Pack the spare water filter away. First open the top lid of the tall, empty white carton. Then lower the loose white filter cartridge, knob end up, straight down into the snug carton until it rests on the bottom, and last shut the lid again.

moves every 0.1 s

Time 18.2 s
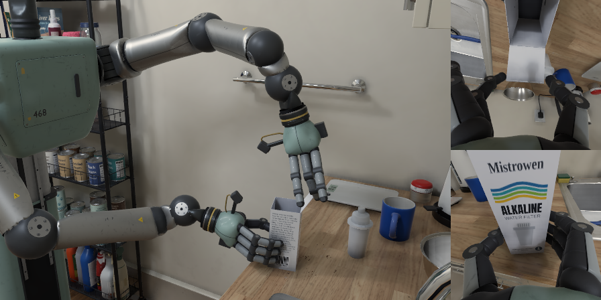C518 R526624454594521473472501404061t500459645i523538647m500538647r477538647e398602426 L545584448534593488528502596069t500544645i523398629m500458646r477398629e483509520

hold
hold
hold
hold
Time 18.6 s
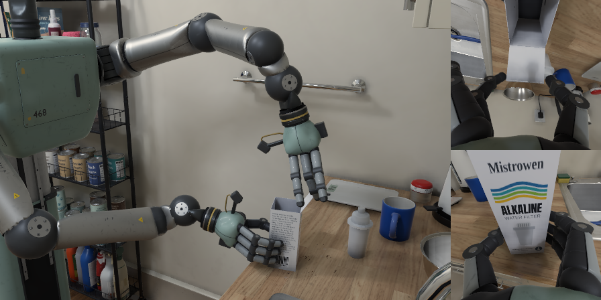C518 R526624454594521473472501404061t500459645i523538647m500538647r477538647e398602426 L545584448534593488528502596069t500544645i523398629m500458646r477398629e483509520

hold
hold
hold
hold
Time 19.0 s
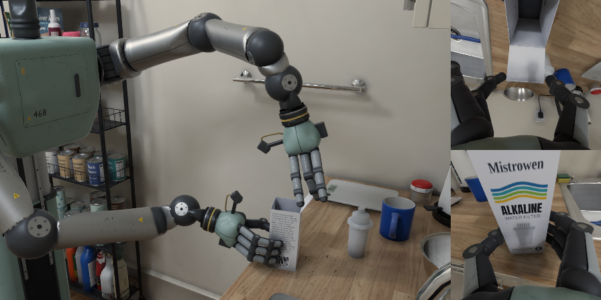C518 R526624454594521473472501404061t500459645i523538647m500538647r477538647e398602426 L545584448534593488528502596069t500544645i523398629m500458646r477398629e483509520

hold
hold
L499485501t500502499m500498500e495492494
L503472503t500499499m500502500
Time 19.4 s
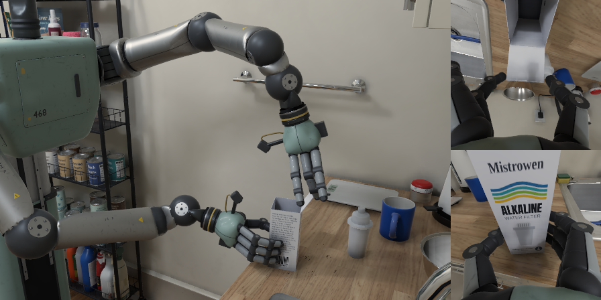C518 R526624454594521473472500404061t500459645i523538647m500538647r477538647e398602426 L545583448534593488528502596069t500545645i523398629m500458646r477398629e482507520

L517473510499500497500t500495500m500506500
L532486518498501496500t500491500m500509500
L541504522497501496500t500489500m500511500
L541520521497501496500t500488500m500512500
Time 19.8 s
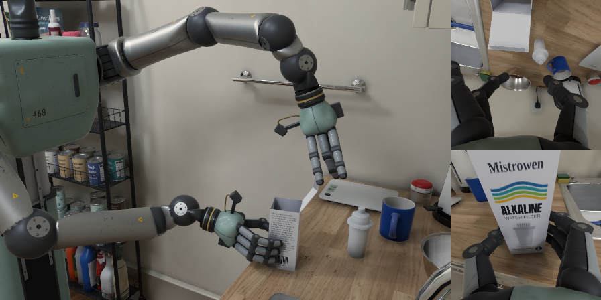C518 R525624454594521473472501404061t500459645i523538647m500538647r477538647e398602426 L557576454538591485529503596056t500539645i523398629m500465647r477398629e483506522

L535531518t500488500m500510500
L528533515499501498500t500497499i500501501m500505499r500501501
R498498499 L519527510t500499500i500499500m500501500r500499500
L512517508t500498500m500502500
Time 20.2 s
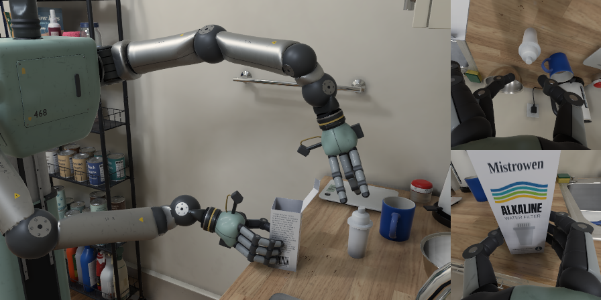C518 R526624454594521473472500404061t500459645i523538647m500538647r477538647e398602426 L571590461540590483530504595040t500531645i523398629m500473646r477398629e486517522

L504507504t500498500
L499502502500500499500t500497499i500503503m500505499r500503503
Lt500498500i500499499m500501500r500499499
Li500499499m500502500r500499499
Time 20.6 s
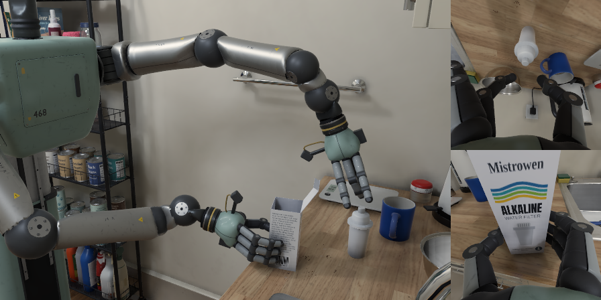C518 R526624454594521473472500404061t500459645i523538647m500538647r477538647e398602426 L573592461541590483530504595035t500528644i523399631m500476646r477399631e486519522

Lt500497500i500501501m500503500r500501501
Lt500499500i500499498m500499500r500499498
Li500498498r500498498
Lm500500501
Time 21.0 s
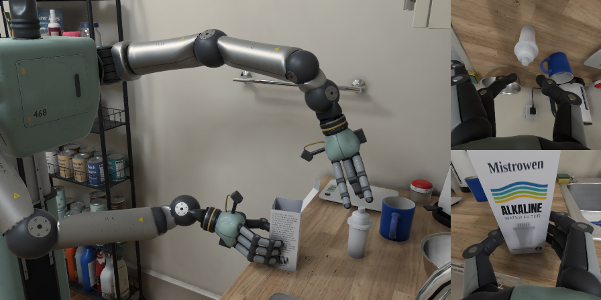C518 R526624454594521473472500404061t500459645i523538647m500538647r477538647e398602426 L573592461541590483530504595033t500527645i523400632m500476646r477400632e486519522

L499506499t500496500m500502500
L501516497t500498500m500503500r500498498
L502520497t500500501m500501500r500497498
L501517497500501499500t500498500m500501500
